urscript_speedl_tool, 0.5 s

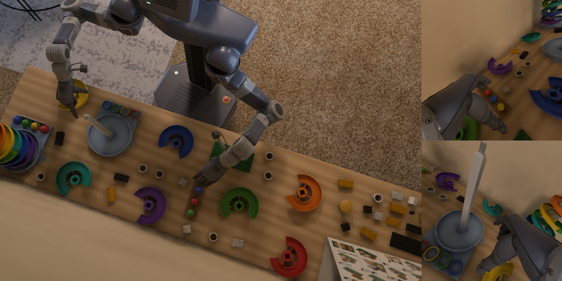R -548 1354 454, 19 98 -10, -26 -5 -96, 72, tips 15 -12 123, 15 105 124, 6 44 76, -11 40 72, -22 38 67. L -24 1369 183, -24 96 12, 68 8 73, 96, tips 15 12 123, 21 -106 124, 4 -106 125, -13 -107 122, -28 -104 102. Base. Camera 2250, 0 98 21, 100 0 0

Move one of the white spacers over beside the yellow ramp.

speedl(in_tool([-0.015, 0.029, 0.007, 0.02, -0.09, -0.05]), a=5) # right
rq_move(111) # right
set_thumb([0.000, 0.023, 0.003]) # right
set_index([-0.001, -0.033, 0.002]) # right
set_middle([0.000, 0.000, 0.000]) # right
set_ring([0.000, 0.000, -0.007]) # right
set_little([0.000, -0.001, -0.003]) # right
speedl(in_tool([0.000, 0.000, 0.000, 0.00, 0.00, 0.00]), a=5) # left
rq_move(0) # left
set_thumb([0.000, 0.000, 0.000]) # left
set_index([0.000, 0.000, 0.000]) # left
set_middle([0.000, 0.000, 0.000]) # left
set_ring([0.000, 0.000, 0.000]) # left
set_little([0.000, 0.000, 0.000]) # left
set_base([0.000, 0.000, 0.000])
